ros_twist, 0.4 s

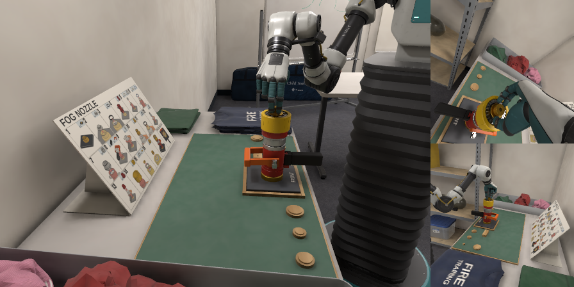R 534 -268 249, 0 -1 -100, 95 30 0, 30, tips 15 24 124, 24 69 126, 6 69 126, -10 40 64, -21 39 59. Base. Camera 1241 59 490, -72 -55 -42, -60 80 -2

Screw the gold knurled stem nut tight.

twist: {linear: {x: -0.002, y: 0.001, z: -0.001}, angular: {x: -0.01, y: 0.00, z: 1.99}}
gripper: {position: 0.019}
thumb: {thumb_x: -0.001, thumb_y: 0.012, thumb_z: 0.000}
index: {index_x: 0.000, index_y: -0.015, index_z: 0.001}
middle: {middle_x: 0.000, middle_y: -0.015, middle_z: 0.000}
ring: {ring_x: 0.000, ring_y: 0.000, ring_z: 0.006}
little: {little_x: -0.001, little_y: -0.001, little_z: 0.003}
cmd_vel: {linear: {x: 0.000, y: 0.000}, angular: {z: 0.000}}
